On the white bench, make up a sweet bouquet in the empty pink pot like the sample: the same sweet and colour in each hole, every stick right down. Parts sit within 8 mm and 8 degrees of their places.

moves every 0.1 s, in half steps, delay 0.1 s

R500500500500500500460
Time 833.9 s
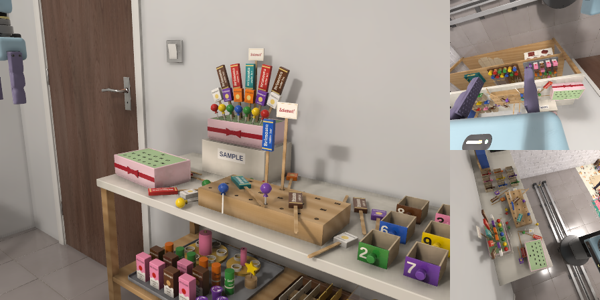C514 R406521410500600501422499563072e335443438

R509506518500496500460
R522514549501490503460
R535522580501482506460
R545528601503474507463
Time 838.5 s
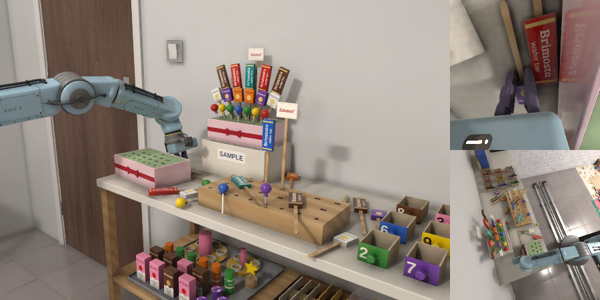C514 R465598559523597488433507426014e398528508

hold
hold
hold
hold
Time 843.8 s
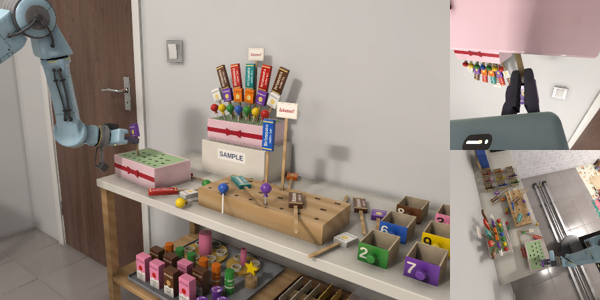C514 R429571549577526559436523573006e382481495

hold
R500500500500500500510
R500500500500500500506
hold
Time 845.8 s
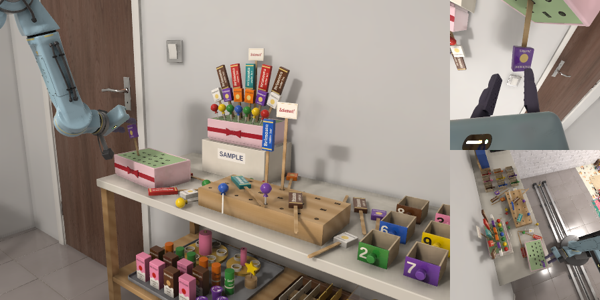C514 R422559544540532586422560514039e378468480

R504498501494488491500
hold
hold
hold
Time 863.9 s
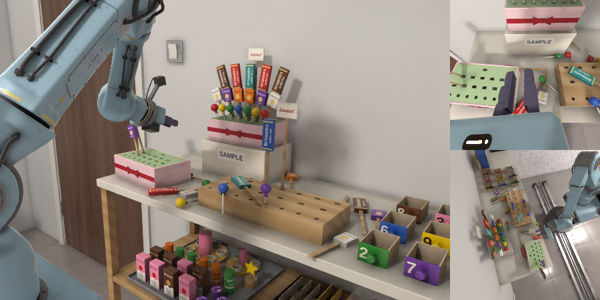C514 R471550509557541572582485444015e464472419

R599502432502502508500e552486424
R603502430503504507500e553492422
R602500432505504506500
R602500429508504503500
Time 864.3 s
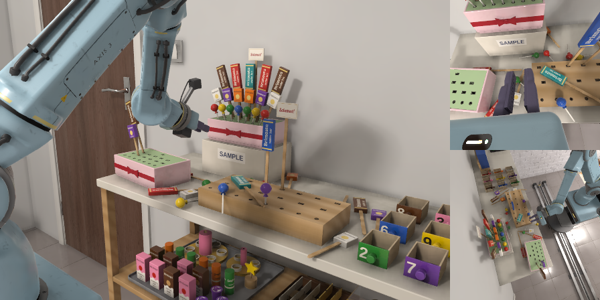C514 R493550494556542572581491442015e475470402

R603500427509506501500
R604500433512506501500
R604498435514506500500
R603500444516506498500
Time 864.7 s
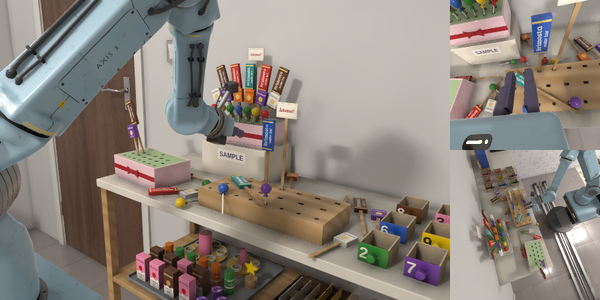C514 R516550479559536573579497438015e486473385

R591504465514504497500e560550437
R577508487512502496500e561562449
R558510508509500497500e547554477
R533508520
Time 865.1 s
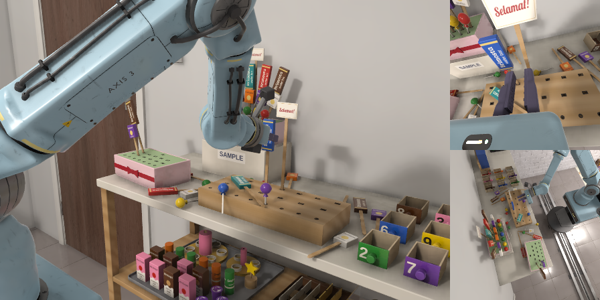C514 R532551475560528574577501437015e498484375

R511504512503500499500
hold
hold
hold
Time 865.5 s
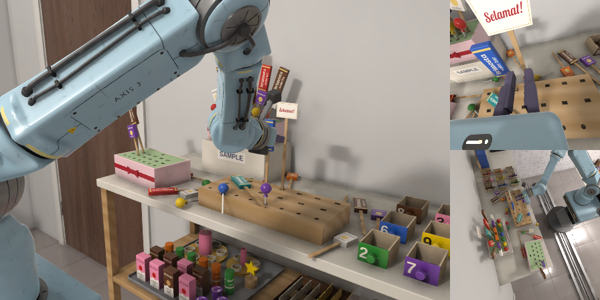C514 R534551477561527575577502437015e499486376

hold
R517506521
R532512539498498499500
R529514536
R517508521
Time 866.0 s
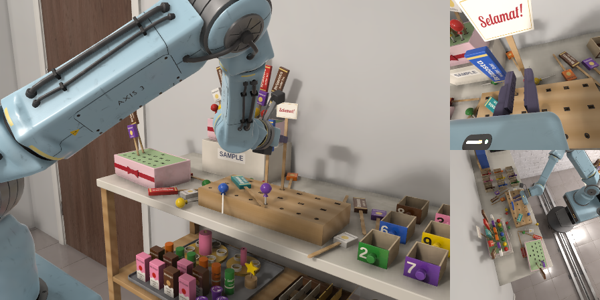C514 R538553482560528575578501437015e501490380

R507502514
R504502512
hold
R499502502
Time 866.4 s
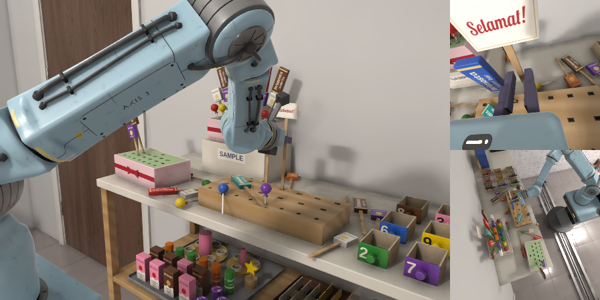C514 R540554485560528575578501437015e501491382

R498500499500500500485
hold
R500500500
hold
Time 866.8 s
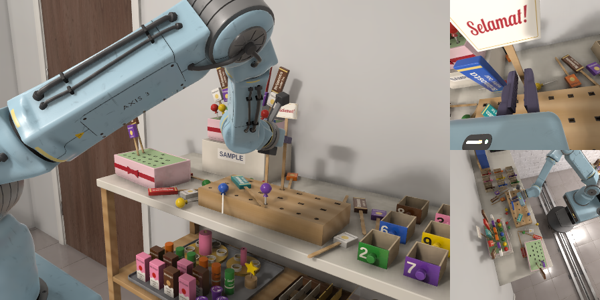C514 R540554485560528575578501437007e501491382

hold
hold
hold
R498502496504500498500
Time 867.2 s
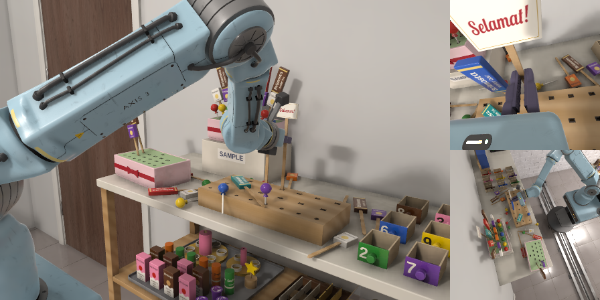C514 R540554485560528575578501437006e501491382

R495500494505500496500
R496494495
R500484500501500498500
R500466500
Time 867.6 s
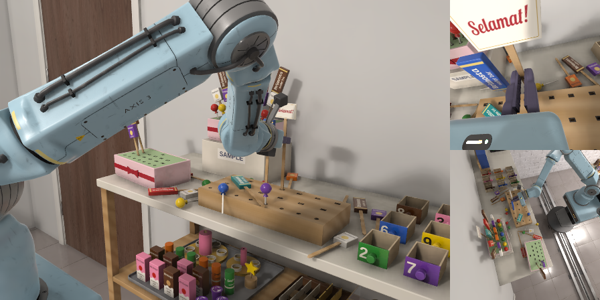C514 R539553484560525576578501437006e502491381

R501454498
R501442498
R502440501
R502460501
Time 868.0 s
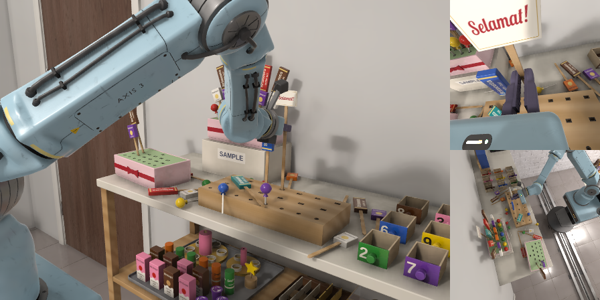C514 R539543484560524576578501437006e496483379

hold
hold
hold
R491472499493504500500
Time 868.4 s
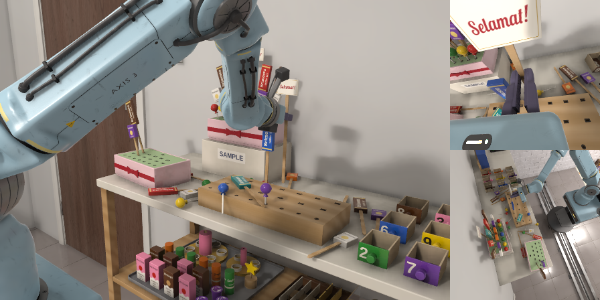C514 R539539484560524576578501437006e496482379

R478446500488506499500
R439442514486504503500
R411462531486502507500
R394474556489500505500
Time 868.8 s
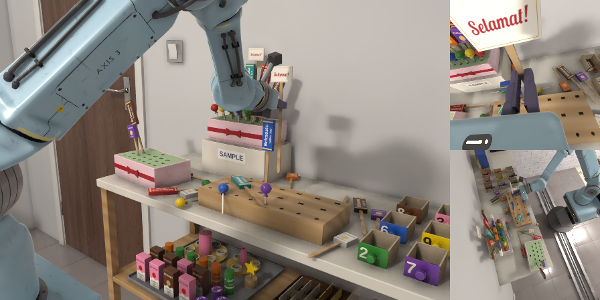C514 R531530486562531572576497436006e480467385

R394484571495498504500
R400492580499498504500
R399492584501498503500
R400492587503498502500
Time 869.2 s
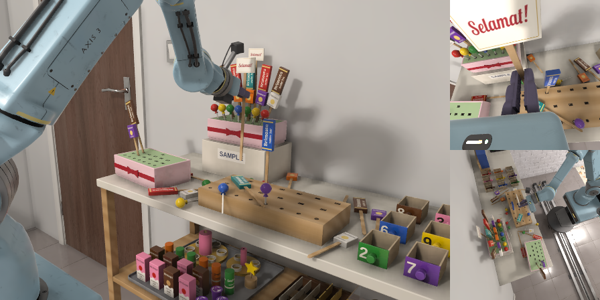C514 R508527501560536572577497437006e469464400

R404494587504498501500
R403496586506500499500
R401496585
R402498583504502498500
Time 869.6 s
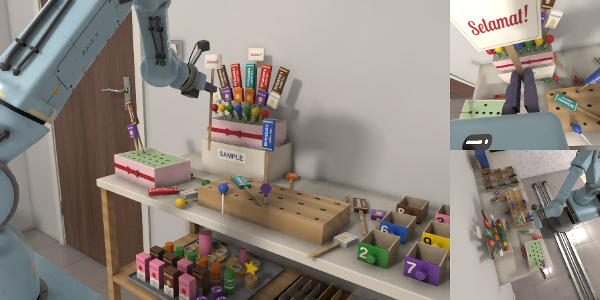C514 R487526520560534573578499437006e461467415

R399500584507504497500
R402506581508506496500
R404512577509506494500e454552582
R415524568508506496500
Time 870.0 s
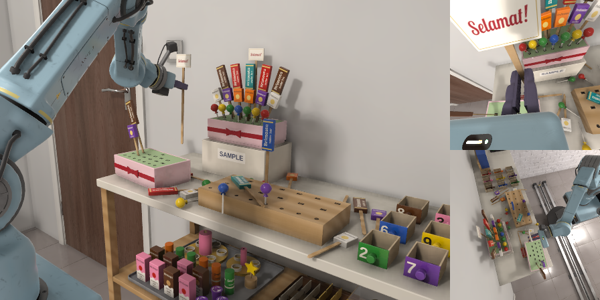C514 R465527538563529572575500434006e450476434

R431536555505506496500
R455544535503506495500
R478546519501504498500
R496532507
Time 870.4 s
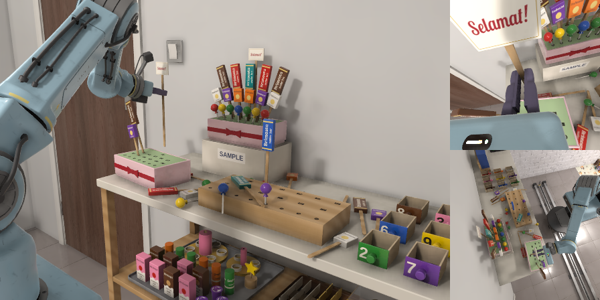C514 R452535548567525570572500431006e443486445

hold
hold
hold
R498504499
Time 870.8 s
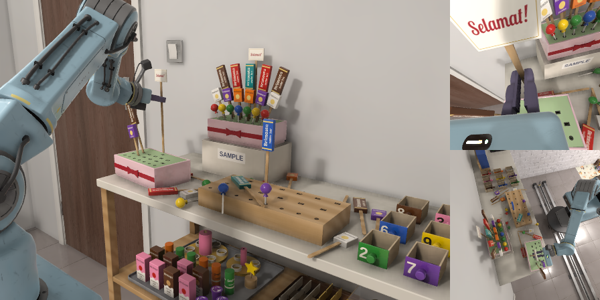C514 R452538549567525570572501430006e443487446

R495510497
R497516498
R498520499
R500528500
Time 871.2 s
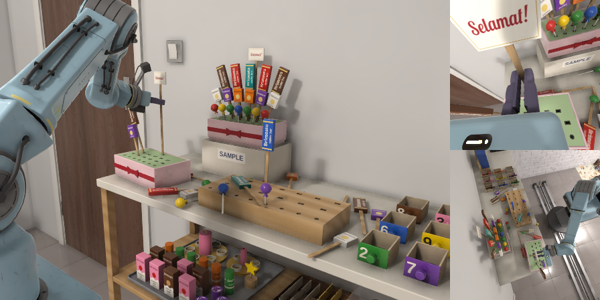C514 R452541548567525570572501430006e443488447

R500534500
R500536500
R500534500
R500522500
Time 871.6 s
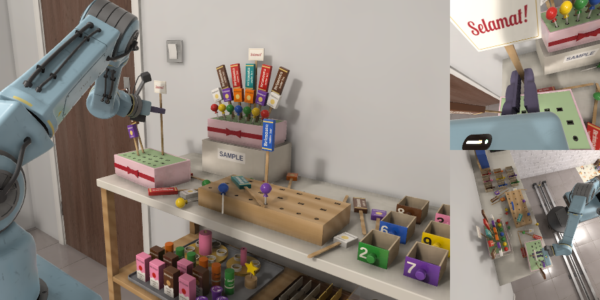C514 R452548548567525570572501430006e443492449

R500512500
hold
hold
hold
R500504500500500500510
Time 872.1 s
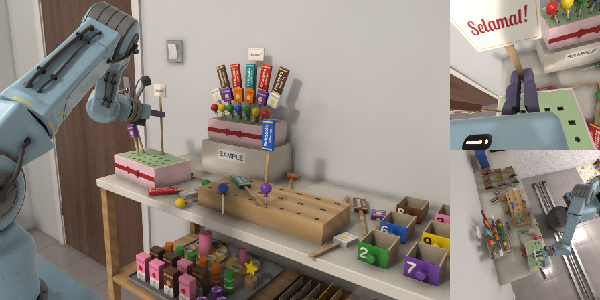C514 R452549548567525570572501430006e443492449

R500504500500500500506
hold
hold
R496498495
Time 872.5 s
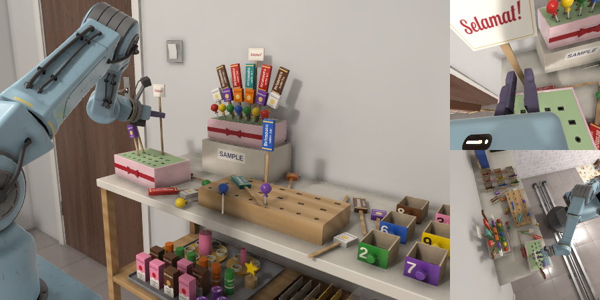C514 R452550548567525570572501430013e443493449

R488494485e502490494
R479490474e498482489
R469488467e490474486
R467482463497506505500
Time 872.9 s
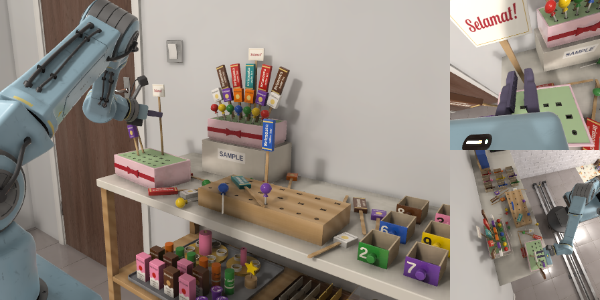C514 R448548544567525570572500430013e442489447

R474474460487516515500
R494480462476522525500
R516496465468526534500
R537514470459526540526e532498488
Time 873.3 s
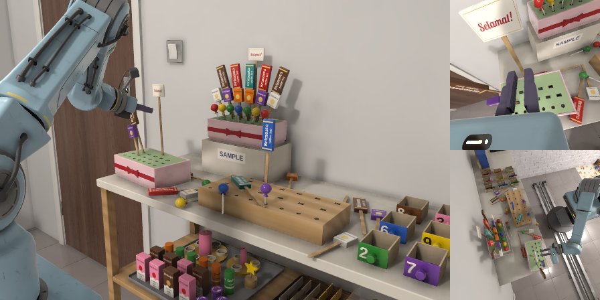C514 R445544536570542557563500422013e440482443

R549524470452520545500e553512490
R557528466450510546500e566520489
R560528466450498541500e571526488
R565526464453486538500e574532487
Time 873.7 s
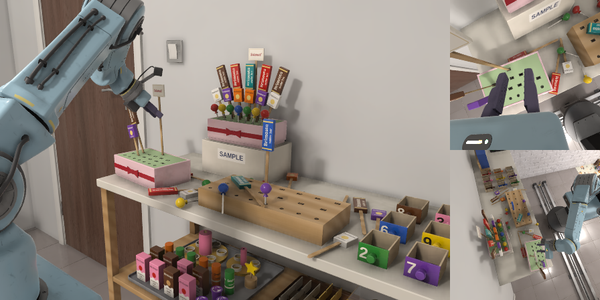C514 R455549529556578528556490417039e453486441

R569524462454476536500e577538487
R574522458455468530500e573540485
R575520457459460528500e569542484
R579522455462452525500e567546483
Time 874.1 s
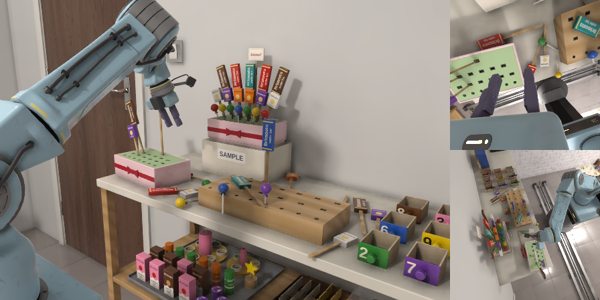C514 R470554521531595507574480436039e469494437

R584522455465448522500e560548483
R585522456469446520500e554550484
R590524457473442518500
R592530456474440516500
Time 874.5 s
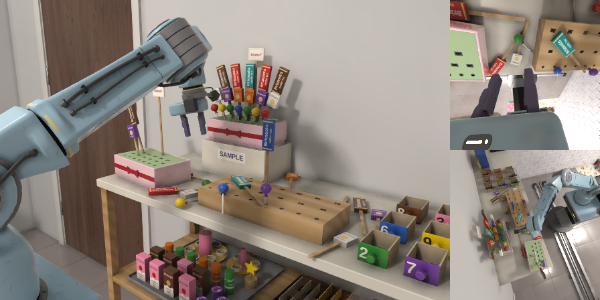C514 R489558511515599493595484475039e482505433

R594536458477440516500
R588544463479448517500
R573550470482460516500
R553554478485474514500
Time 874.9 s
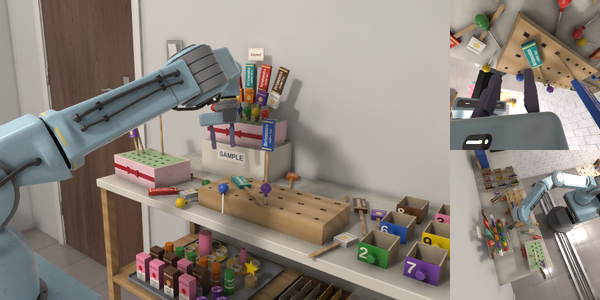C514 R508566503507598482598496517039e488517433

R533552486490488510500e507554512
R516538494494496505500
hold
R500502500
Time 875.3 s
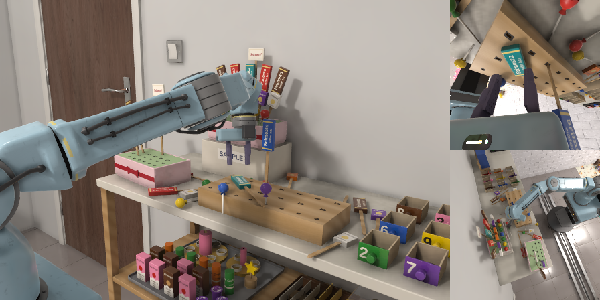C514 R515576500502597476596504526039e489525435

hold
hold
R499506497507502500500
R497512493511502498500
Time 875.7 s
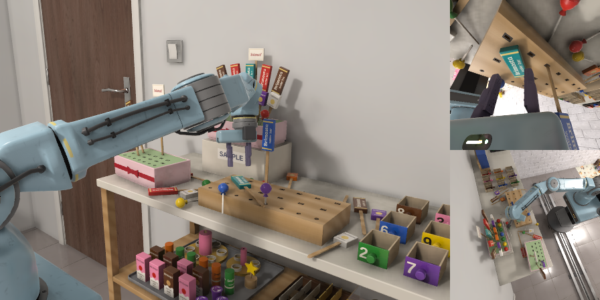C514 R514576500502598478597503526039e490524433

R500528490508500498500
R499540494
R501540496
R502528494
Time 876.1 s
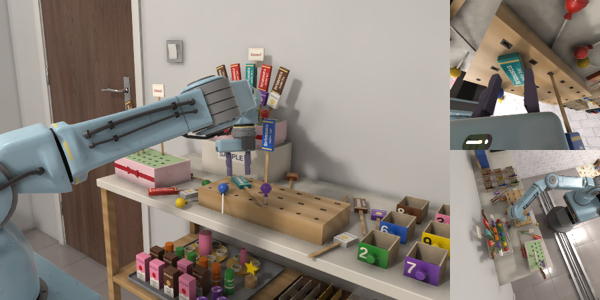C514 R514584498503598482597502526039e494526429

R501518496
R501510498
R500504500
hold
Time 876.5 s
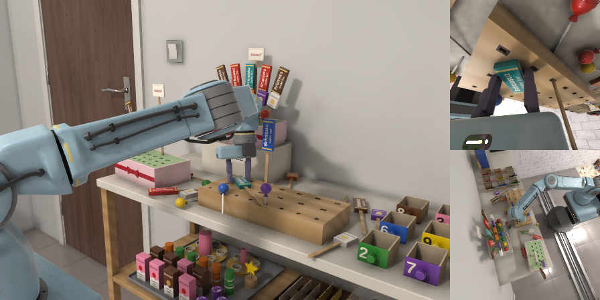C514 R515586498503598482597502526039e495528428

R500500500501500498489
hold
hold
R500500500500500500493
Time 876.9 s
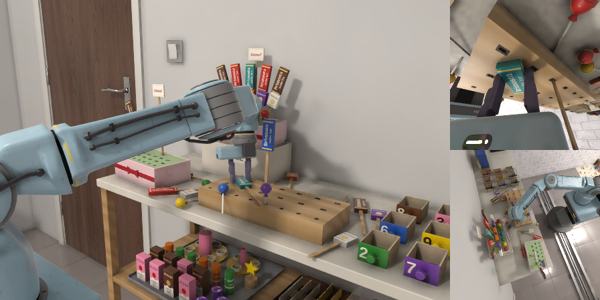C514 R515586498504598482597501526031e495527428

R497500501
R492498504
R488494511
R487490513
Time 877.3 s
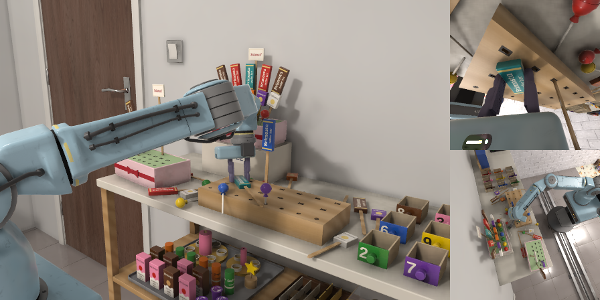C514 R513585499504598482597501526031e494527429

R488486511
R493476507
R495464504
R496454502
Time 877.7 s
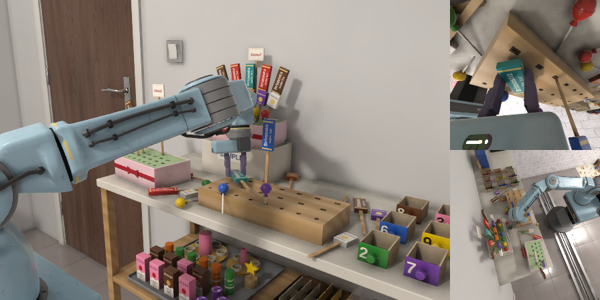C514 R511580501504598482597501526031e492524430

R499452502e493482503
R500472500
R501490498
hold
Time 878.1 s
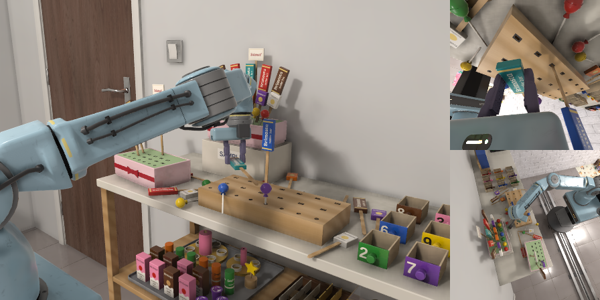C514 R511574501504598482597501526031e492521430

hold
R499470509506508495500
R494440520513516485500
R469420535522528474500
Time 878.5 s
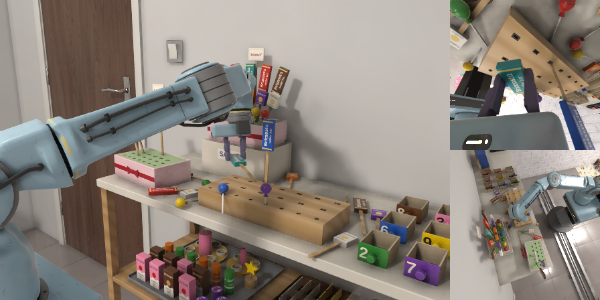C514 R511567502508599486598495520031e490517430

R444418547529540469500
R425420550534544468500e460420499
R417426550539542468500e454424500
R413430550543540469500e446424502
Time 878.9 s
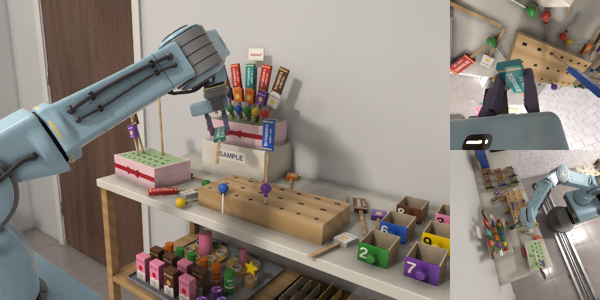C514 R496550513530595504594471485031e482499430

R411434546545538470500e437428503
R413440540548532472500e436434502
R412442537550526473500e434440501
R414444534553522475500e433446503
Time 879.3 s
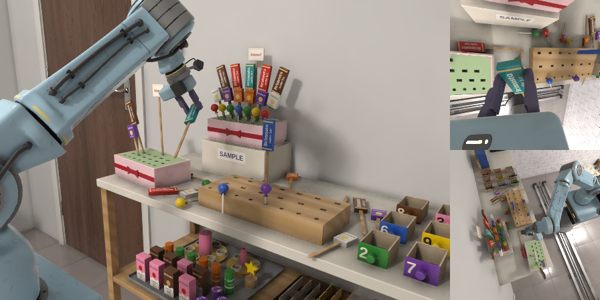C514 R477537522553581525579464451031e468485431

R417448533555518477500e435454504
R420454533553510478500e439464507
R422460534555504479500e443474510
R431470538557500481500e452488513
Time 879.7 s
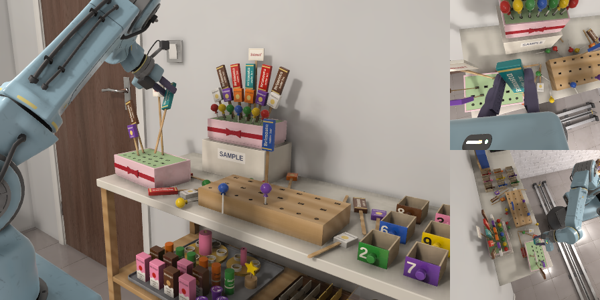C514 R459527529568556548568476431031e454477432

R439480541557496483500e461502522
R454498543553492485500e474518531
R469516542544490489500
R488536533530492491500
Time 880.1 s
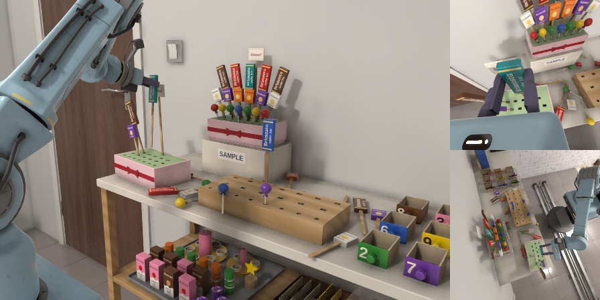C514 R449526538570527567570496429031e448480438

R498542521516496494500
R503526509
R503510502502500501500
hold
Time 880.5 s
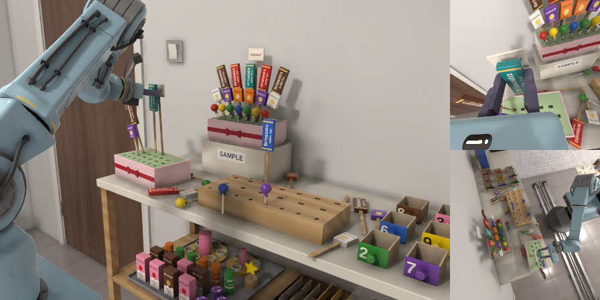C514 R449532541569520570571500430031e448484442

hold
R498506499
R498512496
R498518496
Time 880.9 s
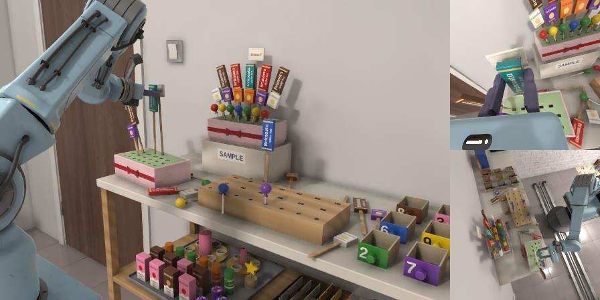C514 R449533540569520570571500430031e448485442

R499520497
R500528500
R500534500
R500538500e507522514
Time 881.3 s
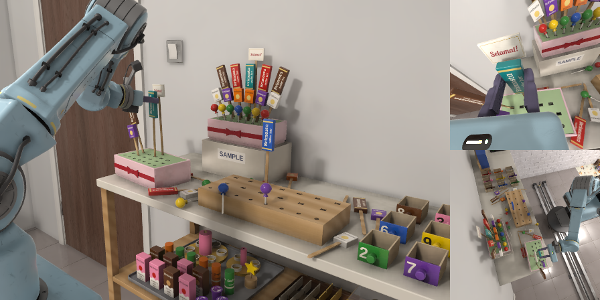C514 R449539540569520570571500430031e448487444

R500534500e508522513
R500522500
R500512500
hold
